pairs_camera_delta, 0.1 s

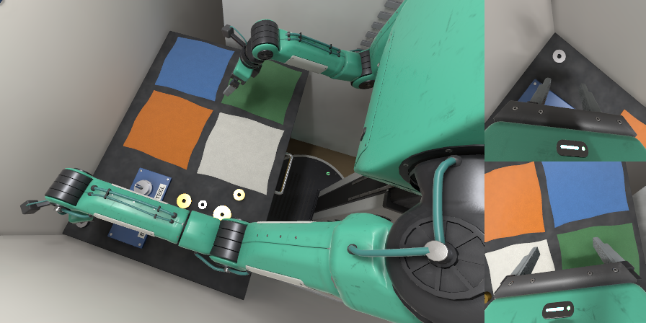R -28 -279 775, -41 13 90, 34 -89 29, 110. L -445 130 673, -39 34 85, -18 -94 29, 58. Base. Camera 1606, 0 -30 -96

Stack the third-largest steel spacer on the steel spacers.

R: position x=+0 y=+0 z=+0 | L: position x=-29 y=+20 z=+9 rotation rx=-0.2 ry=-3.8 rz=-4.0
